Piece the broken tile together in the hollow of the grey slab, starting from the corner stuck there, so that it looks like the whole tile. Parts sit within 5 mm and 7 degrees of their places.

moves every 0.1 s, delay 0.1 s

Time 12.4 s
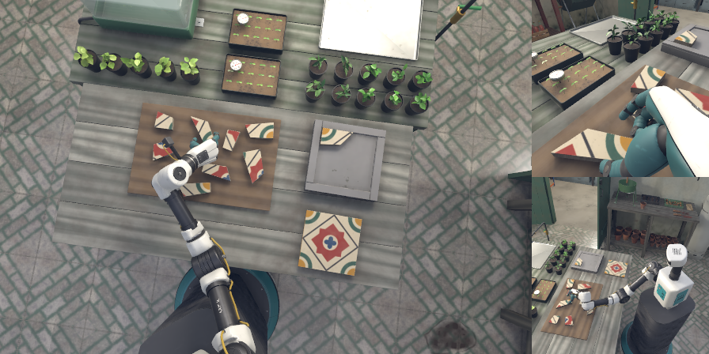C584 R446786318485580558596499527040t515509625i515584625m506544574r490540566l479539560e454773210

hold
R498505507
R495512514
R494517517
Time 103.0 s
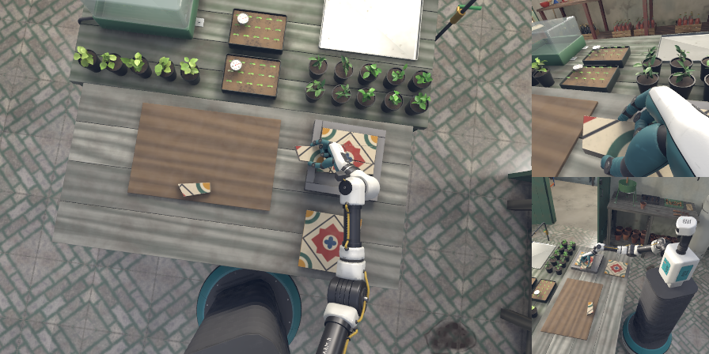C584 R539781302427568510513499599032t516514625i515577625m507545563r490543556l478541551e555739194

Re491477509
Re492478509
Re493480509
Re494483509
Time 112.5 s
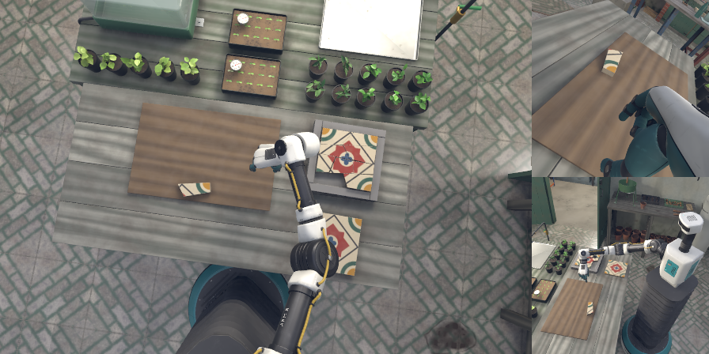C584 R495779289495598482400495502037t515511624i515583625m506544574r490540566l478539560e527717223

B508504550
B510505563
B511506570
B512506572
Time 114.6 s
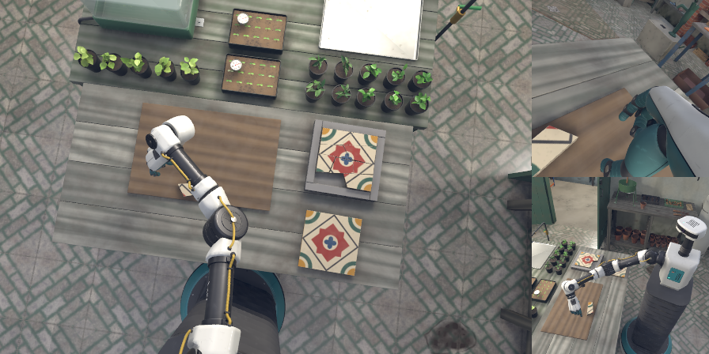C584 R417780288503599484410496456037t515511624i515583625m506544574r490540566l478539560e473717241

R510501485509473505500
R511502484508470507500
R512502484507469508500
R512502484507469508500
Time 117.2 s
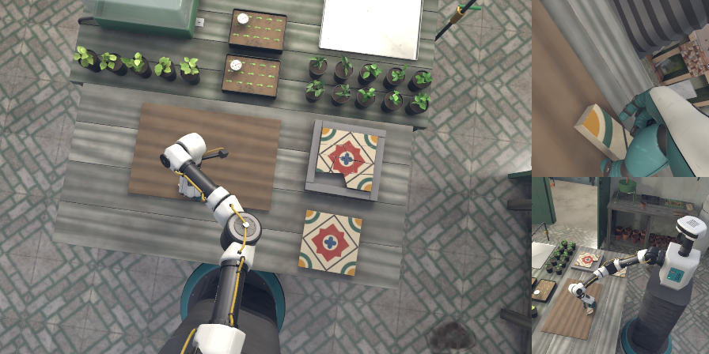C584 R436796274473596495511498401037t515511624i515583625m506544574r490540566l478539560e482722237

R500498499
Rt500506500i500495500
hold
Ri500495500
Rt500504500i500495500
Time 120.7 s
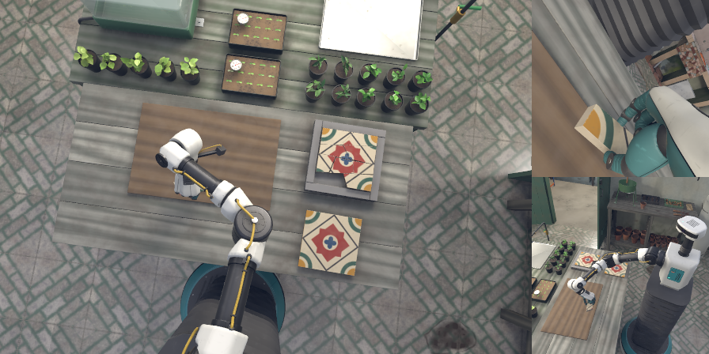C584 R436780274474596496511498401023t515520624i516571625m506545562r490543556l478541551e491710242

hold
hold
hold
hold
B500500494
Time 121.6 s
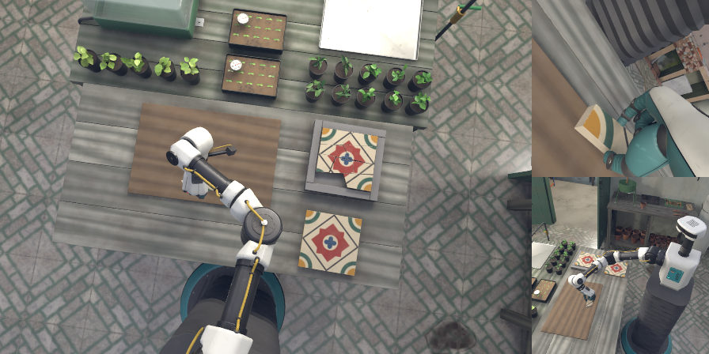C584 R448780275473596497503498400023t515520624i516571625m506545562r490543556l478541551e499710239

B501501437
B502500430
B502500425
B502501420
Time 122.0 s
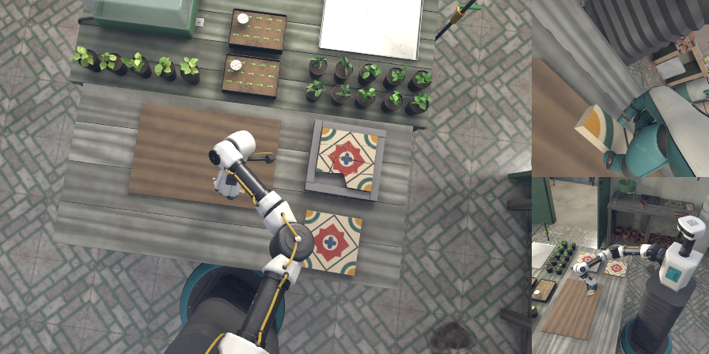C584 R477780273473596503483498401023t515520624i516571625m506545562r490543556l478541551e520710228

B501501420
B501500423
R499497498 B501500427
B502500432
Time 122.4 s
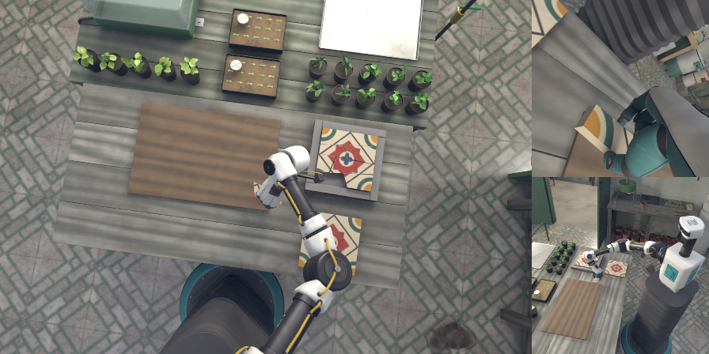C584 R509780264474596509461498408023t515520624i516571625m506545562r490543556l478541551e541710210

B502501441
B501501451
B500500463
B500500475
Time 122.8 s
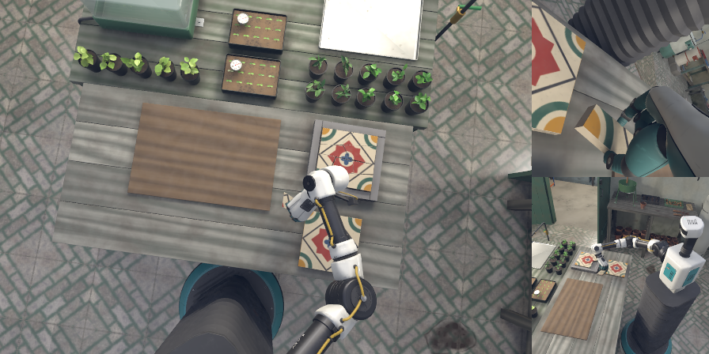C584 R528780255476596512448498415023t515520624i516571625m506545562r490543556l478541551e552710197

B501500488
hold
hold
hold
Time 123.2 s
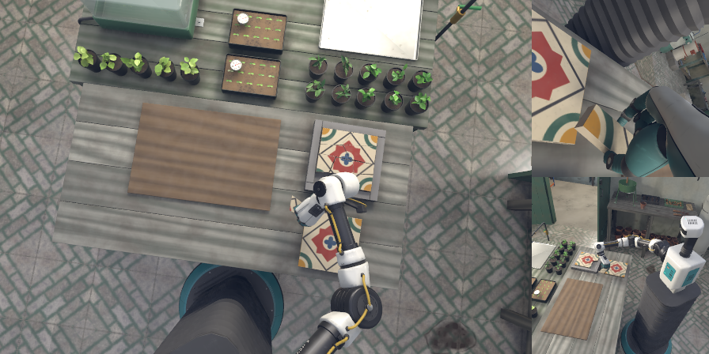C584 R531780254476596513446498416023t515520624i516571625m506545562r490543556l478541551e553710195

hold
hold
R505496503501505497500
R511495508501512493500
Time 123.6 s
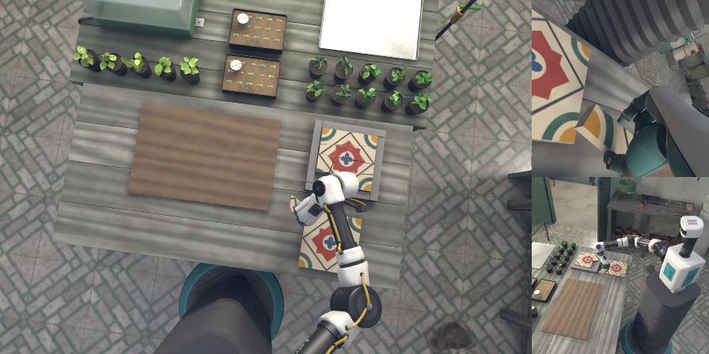C584 R531780254478596514445499417023t515520624i516571625m506545562r490543556l478541551e553709195

R519493514500519488500
R523493518500525485500
R526491522499528483500
R528491523498530483500
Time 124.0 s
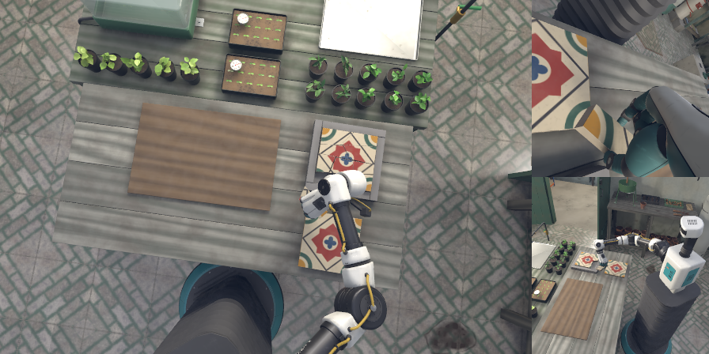C584 R540778261498599517425510435023t515520624i516571625m506545562r490543556l478541551e555706195

R526492522498531485500t503519496
R524494521499532486500
R521496519501532488500
R518497516504532490500
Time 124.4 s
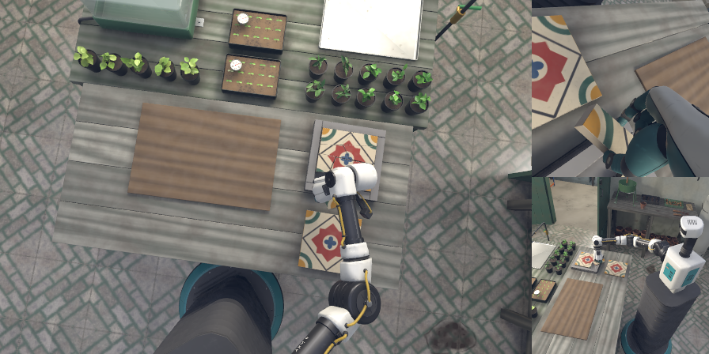C584 R552776270524597508408525471023t516520624i516571625m506545562r490543556l478541551e552708198

R516497514506531490500
R514498513507529490500
R513499512506529491500
R512499512506529491500t501519495
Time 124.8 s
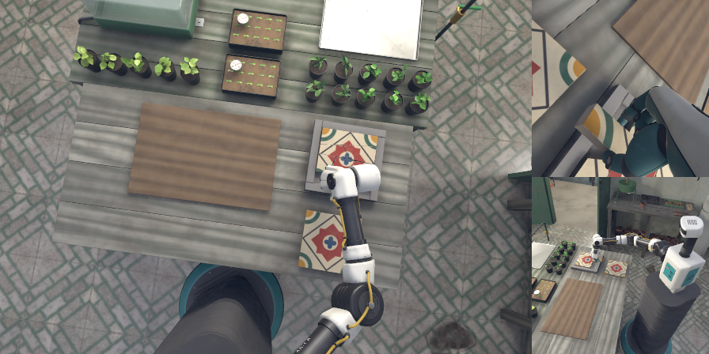C584 R560776276540592500410539519023t516520624i516571625m506545562r490543556l478541551e553706197

R510499512506529493500
R507499510508528495500
R504499508510528497500
R502499506511527498500
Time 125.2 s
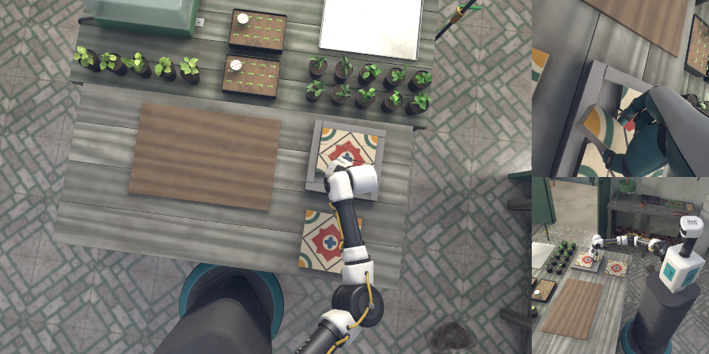C584 R564777280545589492426542552022t516521624i516572625m506545562r490543556l478541551e553707196

R501499505512528499500
R500500505512528498500t500519496i502481495
R496500503513529499500
R492501501513529501500
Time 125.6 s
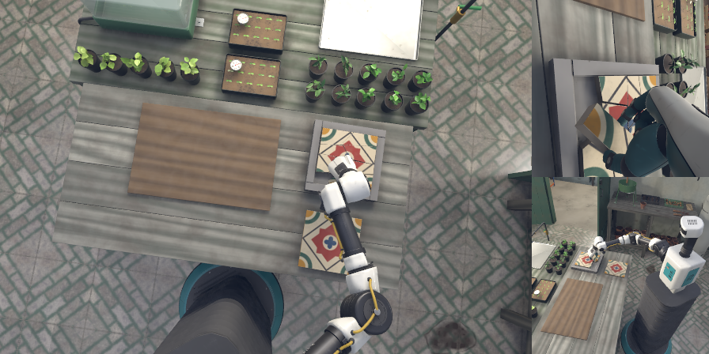C584 R565777283544589489453533582022t516521624i515572625m506545562r490543556l478541551e557705192

R489501498514529504500
R486501496515528507500
R484503494516526507500
R483506493516525507500
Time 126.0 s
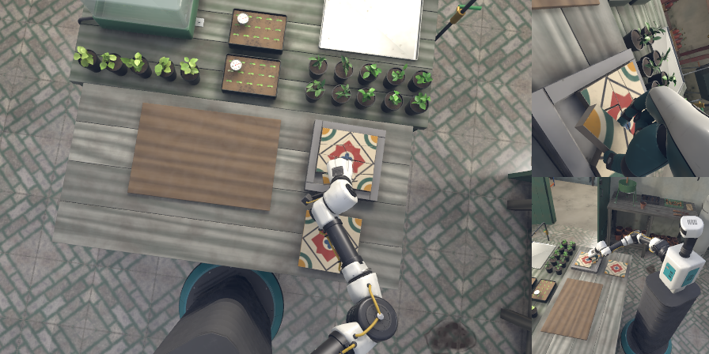C584 R559779282532594493492510599022t515521624i515572625m506545562r490543556l478541551e561703187

R487512494513519505500
R493515497507510503500
R496512499503504501500
R498504499
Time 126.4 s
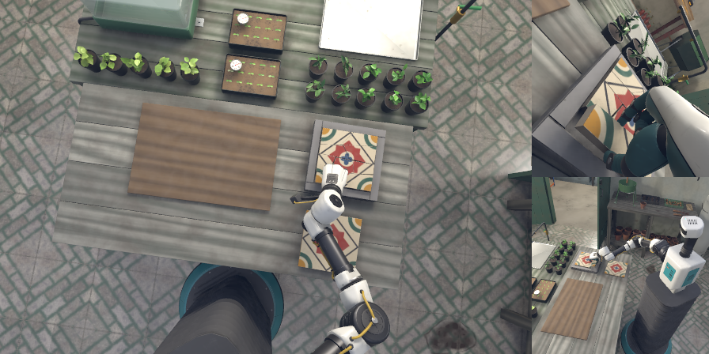C584 R555785281527596499510498599023t515521624i515572625m506545562r490543556l478541551e558715182

hold
hold
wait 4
R500498500
hold
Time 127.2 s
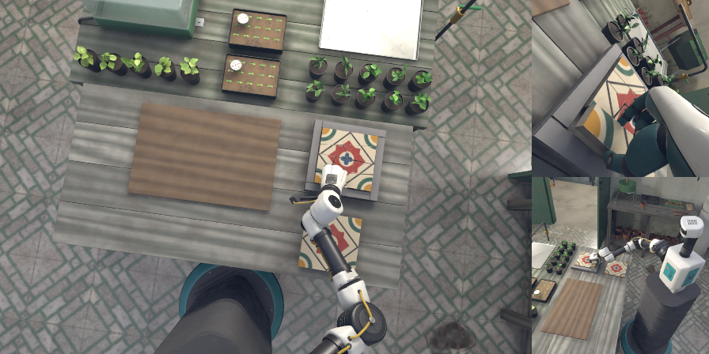C584 R555785281527596499510498599023t515521624i515572625m506545562r490543556l478541551e557715181

hold
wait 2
R499501498
R498503498500499500500
R499504498
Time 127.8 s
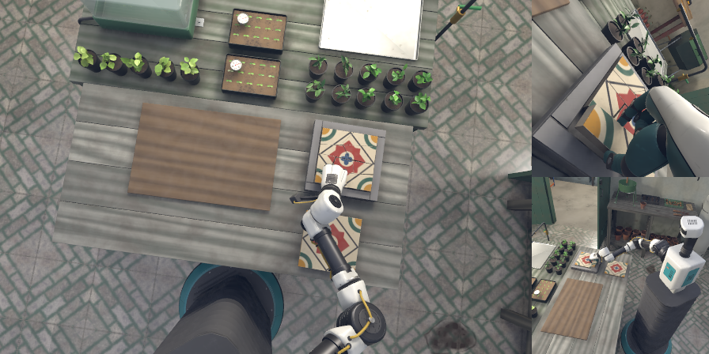C584 R555786281527596499510498599023t515521624i515572625m506545562r490543556l478541551e557716181

R500502501
R501502501502500499500
R500501500507500498500
R500502497511500498500
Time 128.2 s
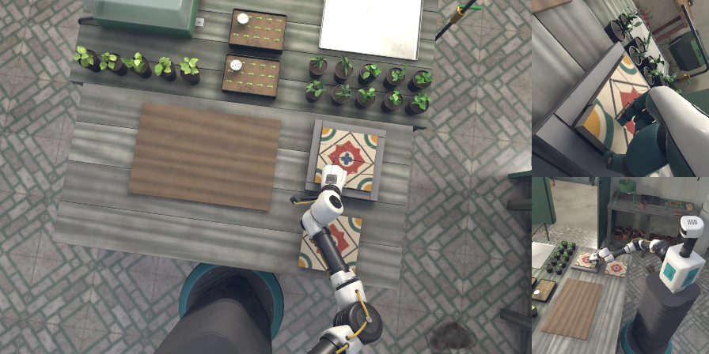C584 R556788282527596501510496599023t515521624i515572625m506545562r490543556l478541551e556719180

R499501496513500498500
R499501496511500499500t500512498i501488498
Rt500502500i500498500
R499499499t500498500i500502500
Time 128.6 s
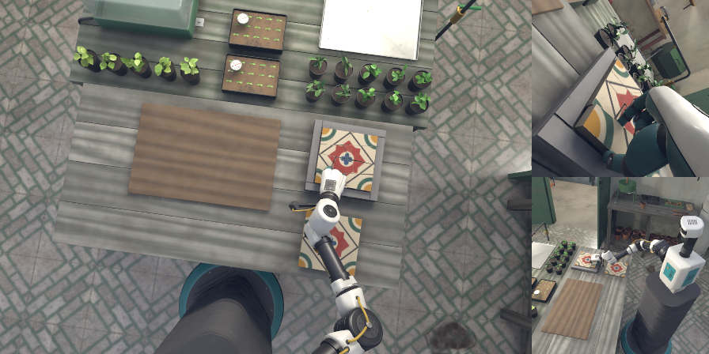C584 R556789281530594516510480598023t515520624i515572626m506545562r490543556l478541551e557720175

Rt500497500i500504500
Rt500495500i500506500m500499502r500499501l500499501
Rm500499506r500499502l501498503
Rt500498500m500499508r500498506l501498505
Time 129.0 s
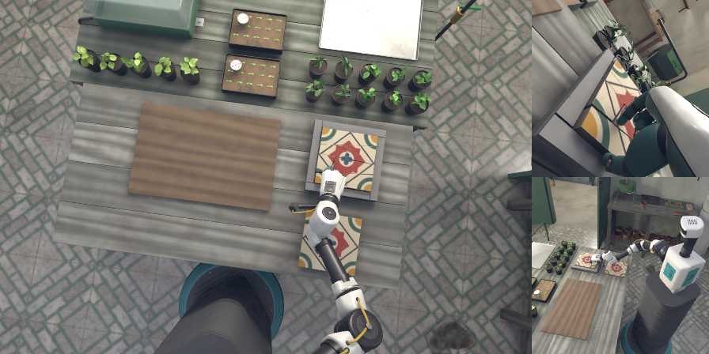C584 R556789281530594516509480598030t515516624i515577626m506544564r490543556l478541552e557720175

Rm500499507r500499504
Rm500500506r500497504
Rr500499505l500500502
hold
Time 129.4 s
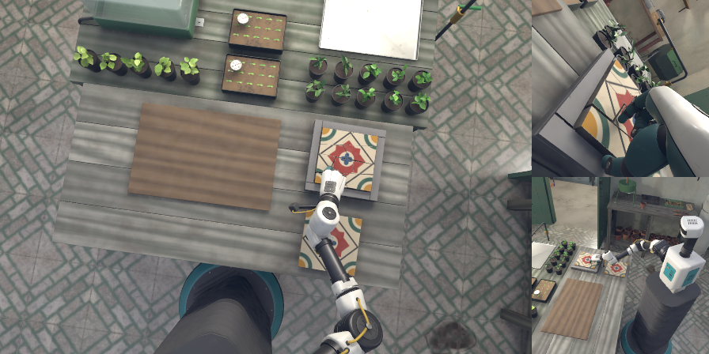C584 R556789281530594516509480598031t515515624i515579626m506543573r490540562l479539556e557720175

Rl500500502
hold
Rl501500502
R499491500498500500500
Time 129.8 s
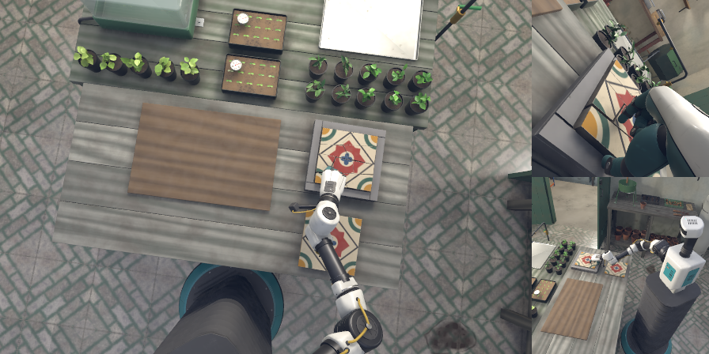C584 R556789281530594516509480598031t515515624i515579626m506544574r490540566l478539559e557720175

R499482501496500500500
R493474502490499504500
R485473502484499509500
R470478502487499517500
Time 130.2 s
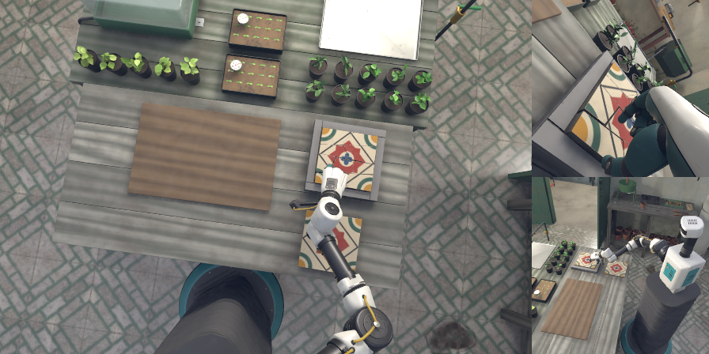C584 R554782281524597505509493599031t515515624i515579626m506544574r490540566l479539559e561707182

R457486500494499523500
R450491498500500527500
R448492499502500528500
R449493499502500528500
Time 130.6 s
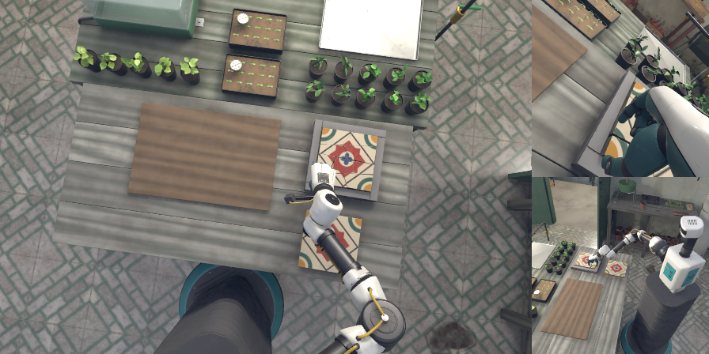C584 R537778282494600501510500600031t515515624i515579626m506544574r490540566l479539559e563696187

R449494499502500528500
R448494499503500528500
R449495499503500527500
R453495499502500525500
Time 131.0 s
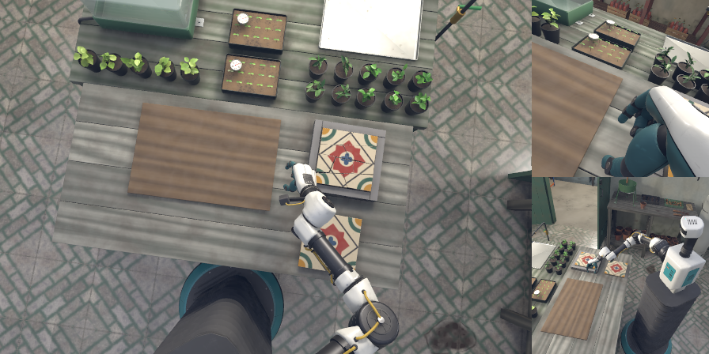C584 R512776282453588505510500600031t515515624i515579626m506544574r490540566l479539559e560708183

R458496499502500522500
R468497499502500517500
R478498499501500512500
R488498500
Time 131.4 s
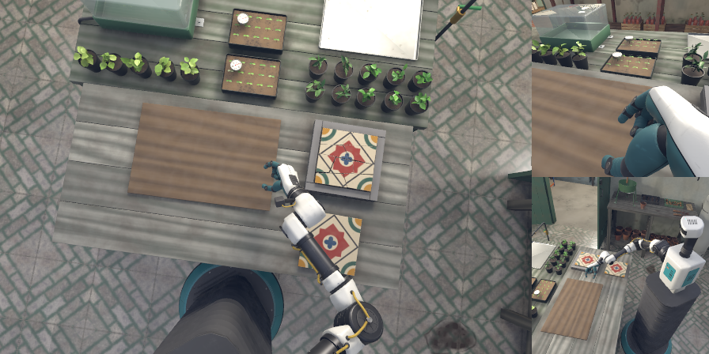C584 R498775282432573507510500600031t515515624i515579626m506544574r490540566l479539559e555719181

R495498499500500502500
hold
hold
hold
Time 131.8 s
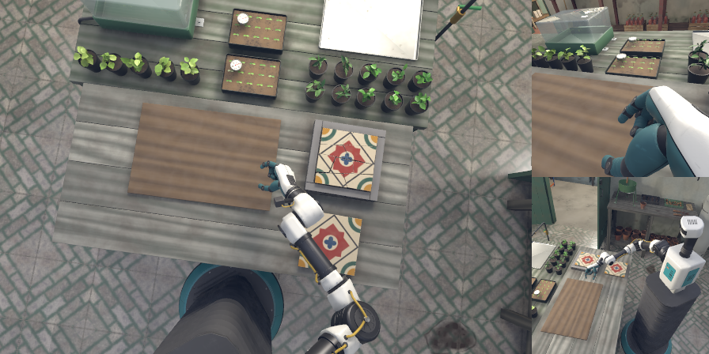C584 R497774282431572507510500600031t515515624i515579626m506544574r490540566l479539559e555719181

hold
hold
hold
hold
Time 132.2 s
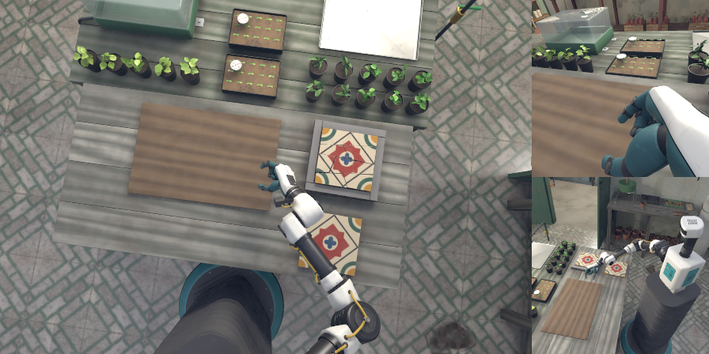C584 R497774282431572507510500600031t515515624i515579626m506544574r490540566l479539559e555719181

hold
hold
hold
hold
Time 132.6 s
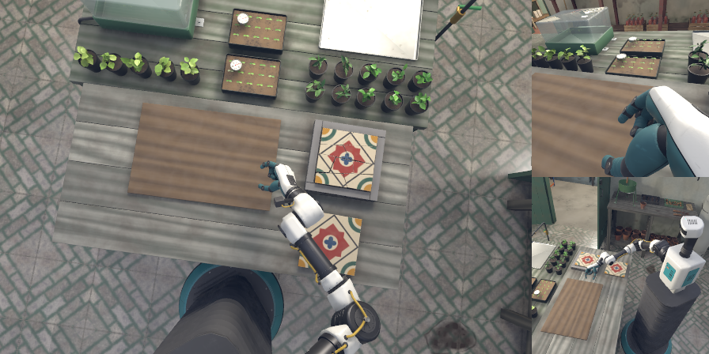C584 R497774282431572507510500600031t515515624i515579626m506544574r490540566l479539559e555719181

done
